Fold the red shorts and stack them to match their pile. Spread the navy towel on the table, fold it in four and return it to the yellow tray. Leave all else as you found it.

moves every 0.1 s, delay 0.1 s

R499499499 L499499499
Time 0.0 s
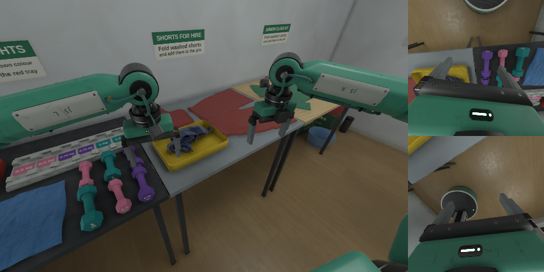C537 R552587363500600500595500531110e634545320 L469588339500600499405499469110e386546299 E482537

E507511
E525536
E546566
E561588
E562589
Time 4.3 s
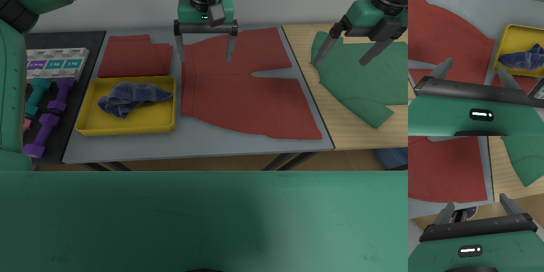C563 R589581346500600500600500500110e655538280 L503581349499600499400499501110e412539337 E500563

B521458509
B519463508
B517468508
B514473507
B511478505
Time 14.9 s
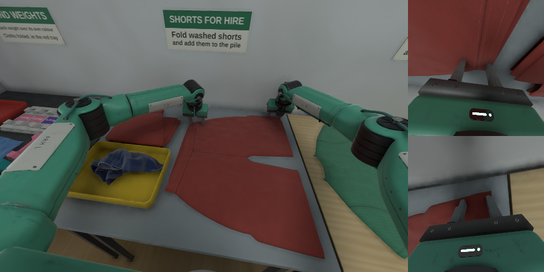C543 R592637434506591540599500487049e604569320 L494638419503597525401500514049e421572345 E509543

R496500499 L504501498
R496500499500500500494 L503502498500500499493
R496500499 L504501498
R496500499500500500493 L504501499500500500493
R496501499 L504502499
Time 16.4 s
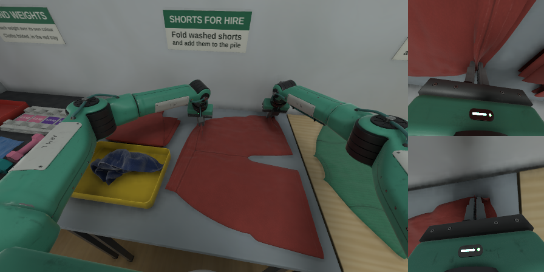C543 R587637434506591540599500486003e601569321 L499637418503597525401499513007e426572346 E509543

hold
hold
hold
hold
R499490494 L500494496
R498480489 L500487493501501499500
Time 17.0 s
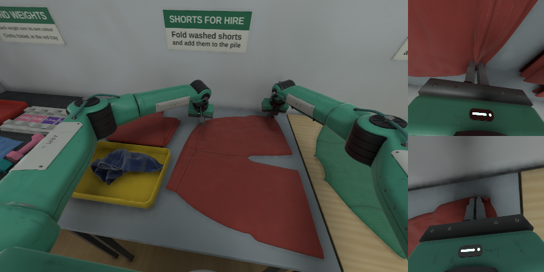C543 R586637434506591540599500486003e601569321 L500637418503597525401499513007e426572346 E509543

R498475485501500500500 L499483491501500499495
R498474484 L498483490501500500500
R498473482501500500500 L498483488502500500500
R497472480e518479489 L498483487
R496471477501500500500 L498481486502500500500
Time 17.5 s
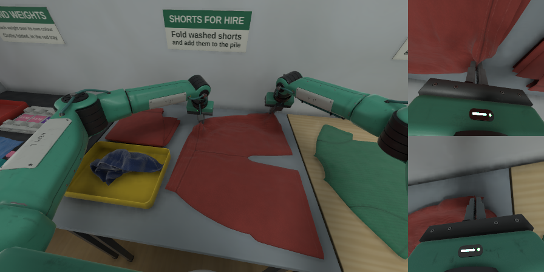C543 R585624426506591542599500486003e612560316 L499629412504596527401500514004e421568345 E509543

R496468475 L498479484
R496468473501500500500 L497479483502500500500
R496467471 L497479482502500499500
R495467469501500500500 L497479480502500499500
R495466467 L497479479502500500500
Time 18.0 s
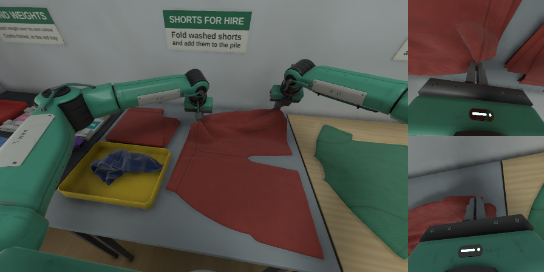C543 R583610414506590543599500486003e624549307 L498620405504595530401500514004e414563343 E509543

R495467465501500500500 L497479478502500500500
R495468464 L497479478502500500500
R495469463501500500500 L497480477502500500500
R494471463 L496481477502500500500
R494473463e512485481 L496484476502500500500
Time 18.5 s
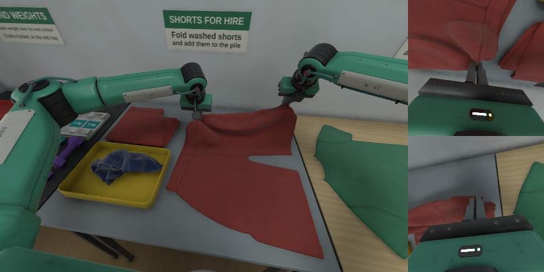C543 R580592394506589546599500486003e634539296 L497609393505594535401500514004e407558341 E509543

R494476464501500500500 L496485477502500500500
R495479464 L497486478e494491497
R495481465 L497487478501500500500
R496484467500500500500 L497490479502500500500
R495487469 L497492481
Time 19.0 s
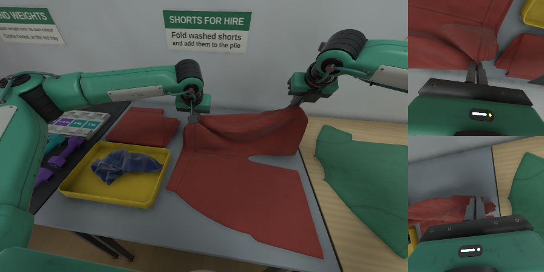C543 R578580376506588547599500486003e641533285 L495601381505592538401500514004e402553339 E509543

R495490472501500499500 L497494483501500499500
R496493474 L497495484501500499500
R496496477 L497496485502499500500
R497497481 L498497487
R499498488 L499499492
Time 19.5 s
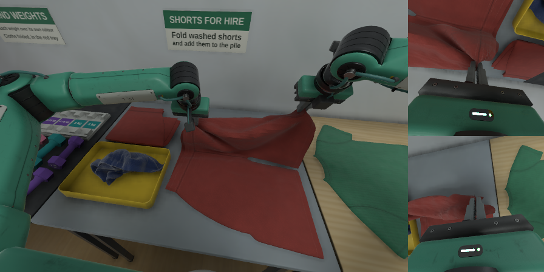C543 R576577362507587548599500486003e646532278 L494599373506591541401500513004e398552338 E509543

hold
hold
hold
hold
hold
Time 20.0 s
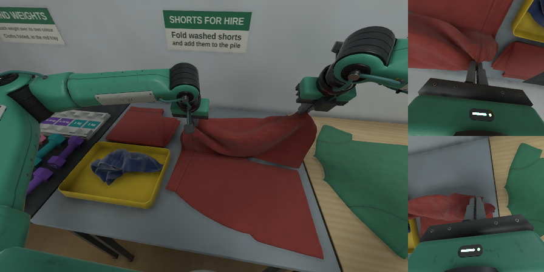C543 R576577360507588548599500486003e647532277 L494599372505591541401500513004e398552337 E509543

hold
hold
hold
hold
hold
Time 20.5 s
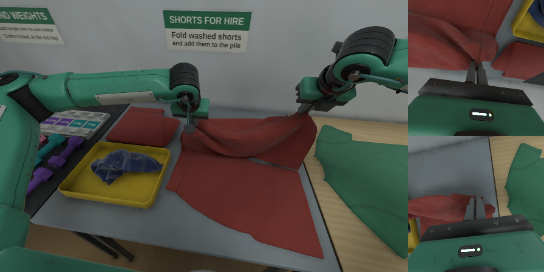C543 R576577361507587548599500486003e646532277 L494599372505591541401500513004e398552337 E509543

hold
hold
hold
R499498499
R499498500 L500499500 B499500500
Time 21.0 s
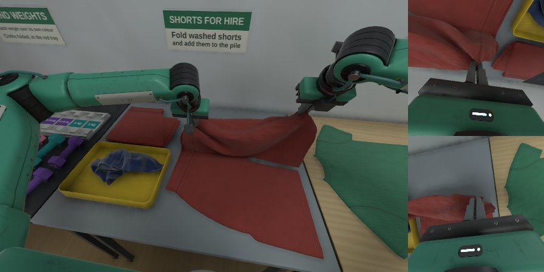C543 R576577361507587548599500486003e646532277 L494599372505591541401500513004e398552337 E509543

R500499502 L500499502 B497500500
R500499503 L500499503 B495500500
R500498504 L500498504 B494500500
R500498505e497498503 L501498506 B493500500
R501499507e497498503 L501499508 B492500500
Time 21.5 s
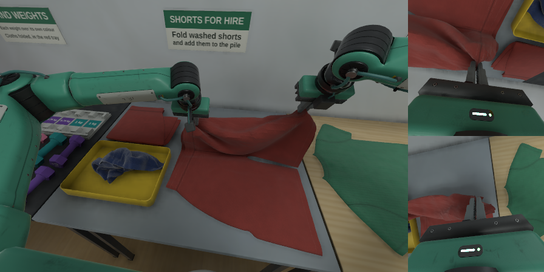C543 R576576362507588548599500486003e646532278 L494599374505591541401500513004e399552338 E509543

R501499509 L501499508 B491500500
R501499510501500500500 L500498509 B489500500
R501499510 L501499510 B488500500
R502498510 L501499511 B487500500
R501498512 L501499513 B487500500
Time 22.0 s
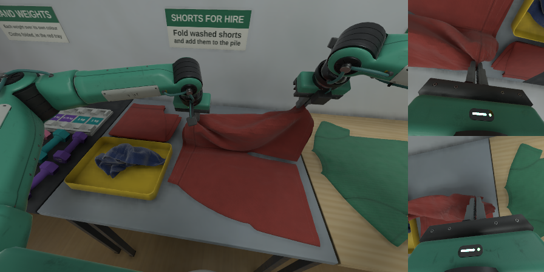C543 R577576367507587548599500486003e644531280 L495598379505591540401500513004e400552338 E509543

R501499514 L501499514 B486500500
R502499514 L502499514 B485500500
R502499514 L502499514 B484500500
R502498514 L502498514 B483500499
R502498515 L501499515 B483500499
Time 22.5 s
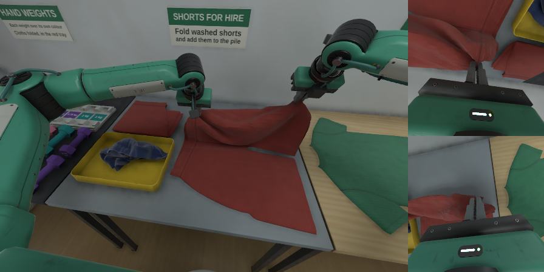C543 R578576376507587548599500486003e642531284 L496598387505591541401500513004e403552340 E509543

R502498515 L502499515 B483500500
R502499516 L502499516 B483500500
R502499516 L502499516 B483500500
R502499515e493500509 L502499515 B483500500
R502499514e492498509 L502498515 B483500500
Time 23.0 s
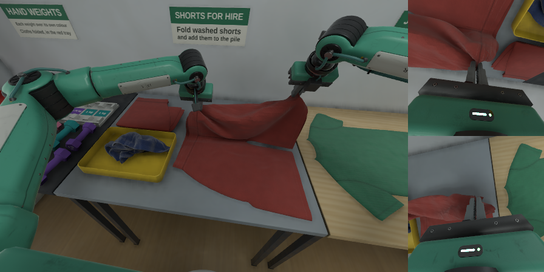C543 R579576385507587549599500486003e639532289 L497599396505591540401500513004e407553342 E509543

R502498514500500500500 L501498515 B484500500
R502498514 L501499514 B484500500
R501499514 L501499514 B485500500
R501499513 L502499513 B485500500
R502498512 L502498512 B486500500
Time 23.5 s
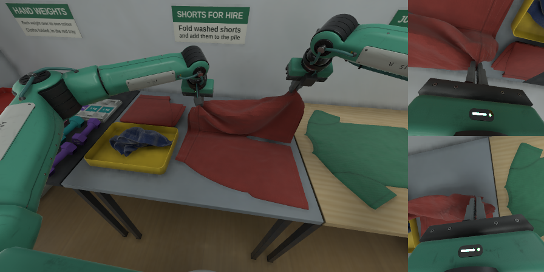C543 R580576393507587548599500486003e635532293 L498599405505591540401500513004e411553343 E509543

R502498511 L501499511 B487500500
R501498510 L501498510 B489500500
R501499509 L501499509 B490500500
R501500508 L501499508 B491500500
R501499507 L500499507 B492500500
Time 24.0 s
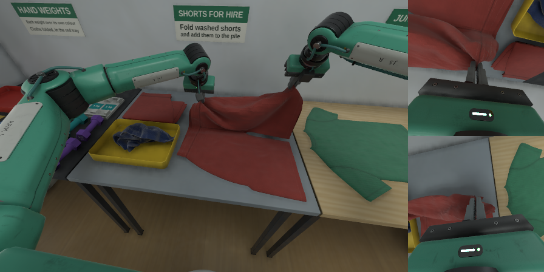C543 R582576399507587548599500486003e633532296 L500599411505591540401500513004e414553344 E509543

R500498505 L500498505 B493500500
R500498504 L500499504 B494500500
R500498502 L500499503 B496500500
R500499501 B497500500
L500499500
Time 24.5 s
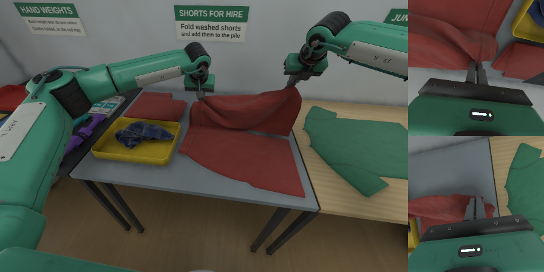C543 R582576402507587549599500486003e631533297 L500599413505591541401500513004e416553344 E509543

hold
hold
R500498499
hold
hold
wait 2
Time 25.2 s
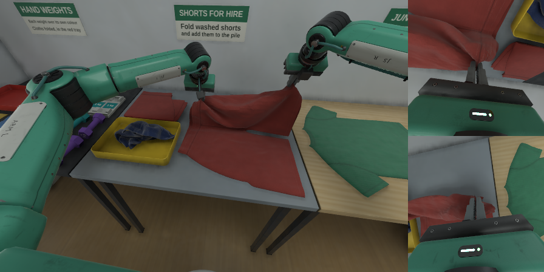C543 R582576402507587549599500486003e631533297 L500599414505591541401500513004e416553344 E509543

R498499492501500500500 L499499495501500500500
R498499485502500500500 L498499491502500500500
R497499480502500500500 L496499487503500500500
R497500477502500500500 L496499486503500499500
R496503475503500499500 L496500485503500499500
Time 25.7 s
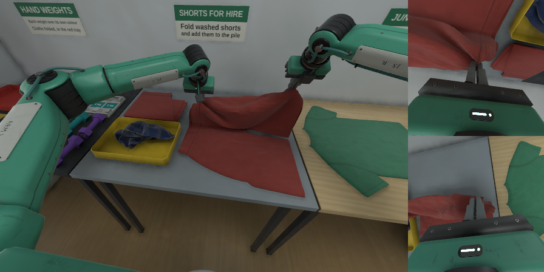C543 R581576396507586551599500486003e634533294 L499599410506590544401500513004e413553343 E509543

R496504475503499499500 L496501484503500500500
R496505473503499500500 L496501483504500500500
R496506471504500500500 L496502483504500499500
R496508470504500499500 L496503482504500499500
R496509470504500499500 L496504482504500500500
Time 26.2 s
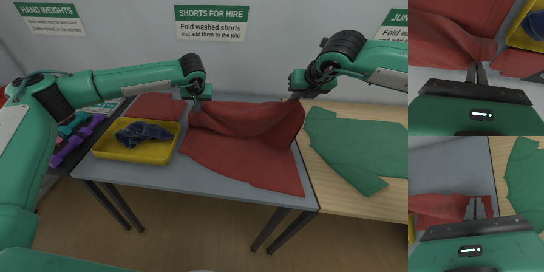C543 R579580382508582557599500486003e641534286 L497600402507586550401500514004e407554341 E509543

R496513471503500500500e511504486 L495506482504500500500
R497517471503500500500 L496508481504500499500
R497521471503500499500 L496511482504499499500
R496524472504500499500 L496514482504499500500
R496525473504500499500 L497515483504500500500
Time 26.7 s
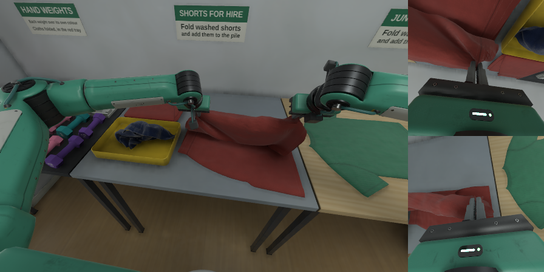C543 R578589367508578562599500487003e648538278 L496605393508582556401500513004e401556339 E509543

R496525473503500500500 L497515484504500500500
R497525474502500500500 L496515485503500500500
R497524476502500500500 L496515485502500500500
R497523477502500499500 L497514486502500499500
R497521478 L497513487
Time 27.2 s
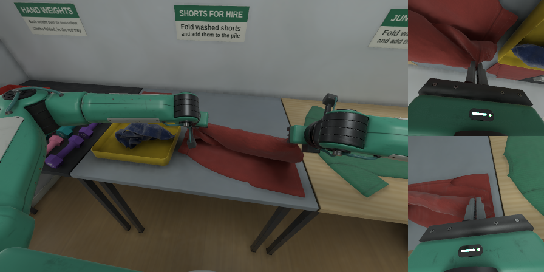C543 R576601355508575566599500487003e652545273 L494612385508579561401500513004e398561338 E509543

R497520480501500500500e502509498 L497512489502500500500
R497519482501500500500e503508498 L498512490
R497518484501500500500e501509500 L498512490501500500500
R498516486501500500500 L498510491501500500500
R498514488 L498508493
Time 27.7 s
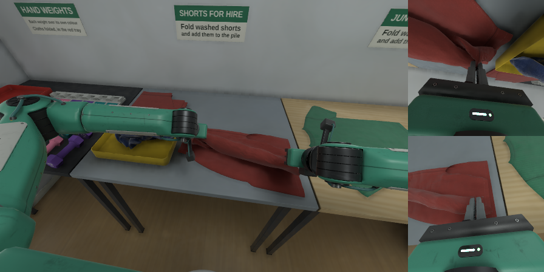C543 R575612345509573568599500487003e654551272 L493619380509577563401500514004e396565337 E509543

R498511489 L499507494501499500500
R499506493 L499505496
hold
R500500499
hold
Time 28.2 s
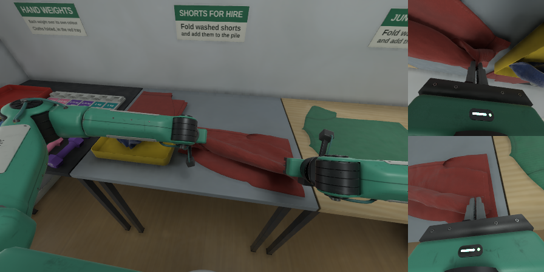C543 R574617341509573568599500487003e654554272 L493623377508577564401500513004e396567337 E509543

hold
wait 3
R500492504501500499500 L500495502
R501484509 L500491504501500500500
R501479512501500500500 L500488507
R501477514 L500487508501500500500
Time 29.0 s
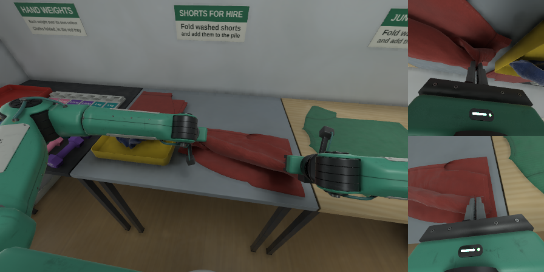C543 R575616343509572568599500487003e654553272 L493622378508576564401500513004e396566337 E509543

R502475517501500500500 L501485509501500500500
R503472520 L501484510
R503471523501500500500e496485504 L501483513502500500500
R502471525502500500500e493484507 L501483514
R503472528 L501483515502500499500
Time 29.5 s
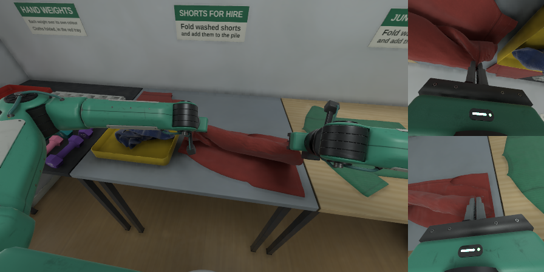C543 R576603352509572569599500487003e653546272 L494615383509575565401500513004e397563337 E509543

R504473530502500499500 L501484516
R504474531 L502485517502500500500
R504476533502500500500 L502485518
R504478534 L502486518
R504479534502500500500 L502487518501500500500
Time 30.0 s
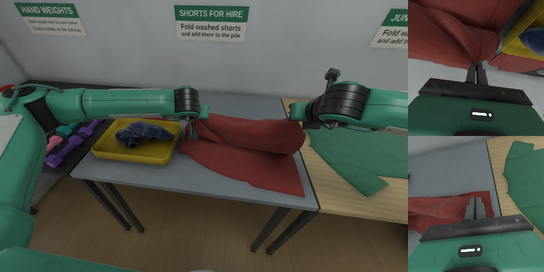C543 R578588371510570571599500486003e649540277 L495606394509573567401500513004e399559338 E509543

R504481534e488491515 L502488518502500499500
R505483534502500500500 L502489518
R504484533 L502490518501500500500
R504487531502500500500 L502491517501500500500
R504489529502500499500 L502492515502500500500
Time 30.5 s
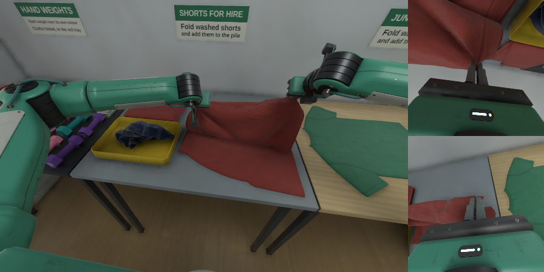C543 R581579389510568573599500487003e644537284 L497601404509572568401500513004e402557339 E509543

R503491526 L502493513
R502492522 L501494512
R502494518501500500500 L501495510
R501496510 L500497505
hold
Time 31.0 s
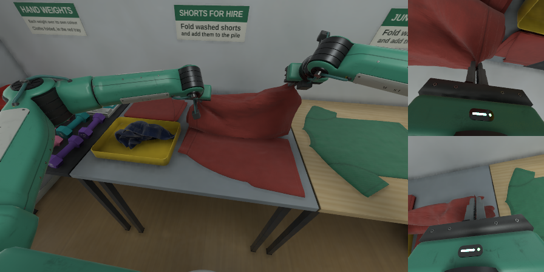C543 R583575402510567574599500487003e638536291 L498598411509571570401500513004e405556340 E509543

hold
hold
R500499499
hold
hold
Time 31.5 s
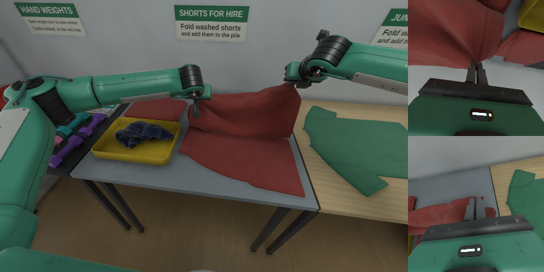C543 R583575404510566574599500487003e638536291 L498598412509571570401500514004e405556340 E509543

hold
hold
hold
hold
hold
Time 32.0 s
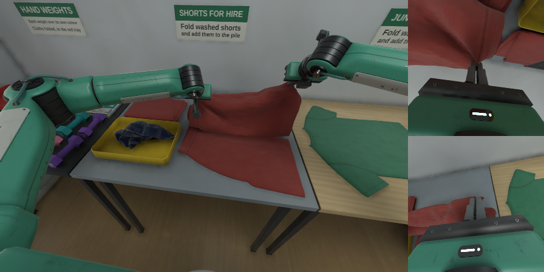C543 R583575404510566574599500487003e638536291 L498598412509571570401500513004e405556340 E509543

hold
hold
hold
hold
hold
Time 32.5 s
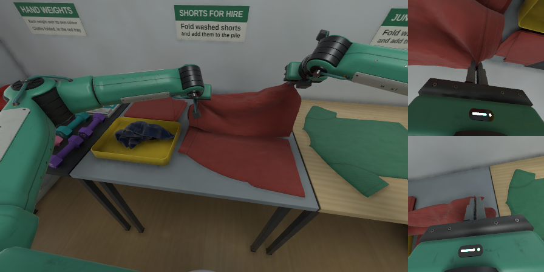C543 R583575404510566574599500487003e638536291 L498598412509571570401500513004e405556340 E509543

hold
hold
hold
hold
hold
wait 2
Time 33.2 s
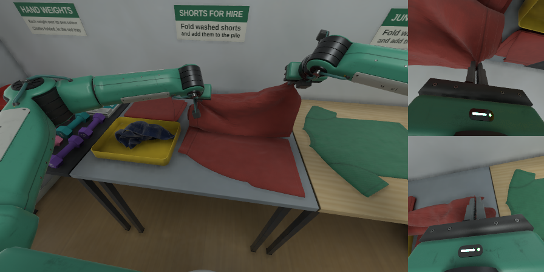C543 R583575404510566574599500487003e638536291 L498598412509571570401500513004e405556340 E509543

hold
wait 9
R500499498
R499501495501500500500 L499499497502500500500
R499503490502500500500 L499500494503500500500
R498504487503500500500 L499501492503500499500
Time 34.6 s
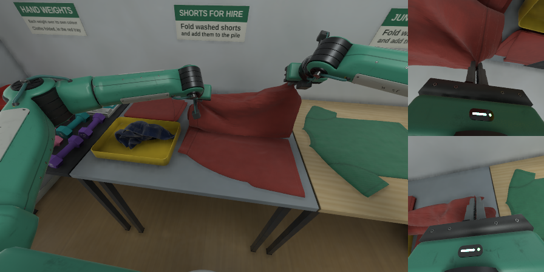C543 R583575403510566575599500487003e638536290 L498598411510570571401500514004e405556340 E509543

R497505485503500500500 L499501491503500499500
R497506483503500499500 L498502491504500499500
R497507482503500499500 L498503490505500500500
R497508481503500500500e507503492 L498504490505499500500
R498510480503500500500 L498504489505499499500
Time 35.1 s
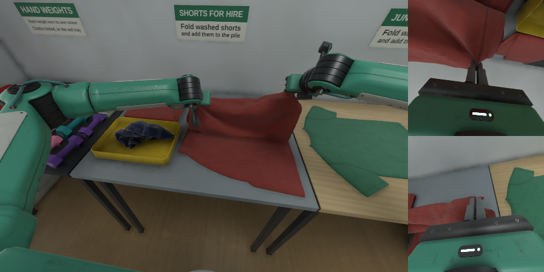C543 R582579395511561578599500487003e643539286 L497599407510565576401500514004e402558339 E509543

R497511479504500499500 L498505488506500499500
R497512478504500499500 L497505487506500499500
R497513478503500500500 L497505487506500499500
R497514478503500500500 L497505487506500500500
R496515477 L498507487506500500500
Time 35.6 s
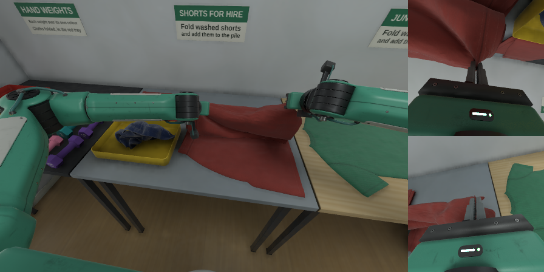C543 R581586384511556582599500487003e647543281 L496603401511556582401500513004e399562338 E509543

R497517477502500499500 L498507487505500499500
R497518477 L498508487504500499500
R497518478501500500500 L497508487504500500500
R497517479501500500500 L497509487503500500500
R497517479502500500500 L497509487503499500500
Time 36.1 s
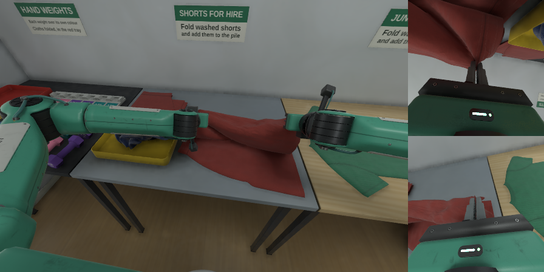C543 R579596372511554584599500487003e651549277 L495607394512549586401500514004e397566337 E509543

R497518480 L498509487503499500500
R498518481e502507498 L499509488503500499500e500501501
R497518483499500500500 L501509488502501499500e507481504
R497517484 L499509489502500500500e512461507
R498516485 L499508490502500500500e521450508
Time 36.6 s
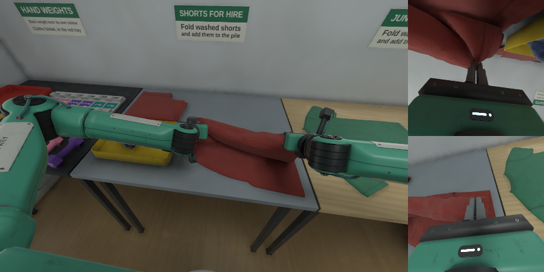C543 R578606363511553584599500487003e653553275 L495613388513545589401500514004e397565337 E509543

R498515486 L498507491502500500500e523451506
R498514488499500500500 L498507492e527457505
R498512489 L497507493501499500500e528463504
R499510491 L498505493e527469503
R499509492 L498504494501500500500e524477501
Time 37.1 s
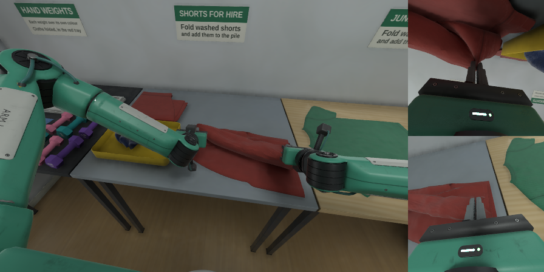C543 R577614356511554583599500487003e653558274 L494617384512542590401500514004e409542341 E509543

R499504495 L499502497501500500500e515487501
Le506496500
hold
hold
R499499499 L499498499
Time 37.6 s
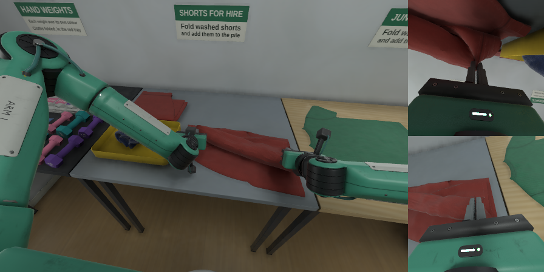C543 R577615355511554583599500487003e653559274 L493618383512541590401500514004e416535341 E509543

hold
R499499499
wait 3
R499501495499500500500 L499501496499500500500
R498503491498500500517 L498502492498500500516
R498504486496500500500 L497503488497500500500
